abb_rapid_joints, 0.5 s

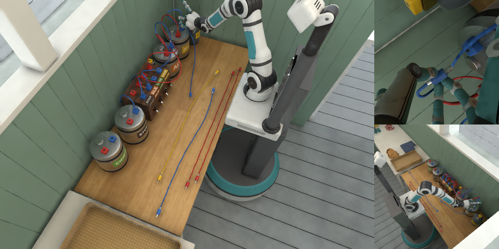R joints 36 28 115 -14 -33 -84, 653 -386 283, 83 -44 -34, 45 89 -4, 14, tips 0 -11 145, 117 -38 125, 7 16 145, -7 16 143, -101 -32 140. Torso joints 667. Base. Camera 66 958 1395, 20 -47 -86, -92 -38 0
MoveAbsJ [35.8,27.6,115.3,-14.0,-33.5,-83.7], vmax, fine, tool0;
g_MoveTo 14.1;
Set_thumb [0.0,-10.7,144.7];
Set_index [117.0,-37.9,124.9];
Set_middle [7.4,15.6,144.7];
Set_ring [-6.7,15.9,143.5];
Set_little [-100.6,-32.4,139.6];
Set_torso [666.8];
Set_base [0.0,0.0,0.0];

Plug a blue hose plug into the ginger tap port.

MoveAbsJ [37.6,38.8,114.9,-14.9,-56.7,-84.9], vmax, fine, tool0;
g_MoveTo 12.9;
Set_thumb [0.0,21.9,117.0];
Set_index [117.8,-38.3,124.2];
Set_middle [-4.6,-11.3,125.4];
Set_ring [2.6,-8.9,126.3];
Set_little [-100.6,-32.3,139.8];
Set_base [0.0,-0.2,0.0];
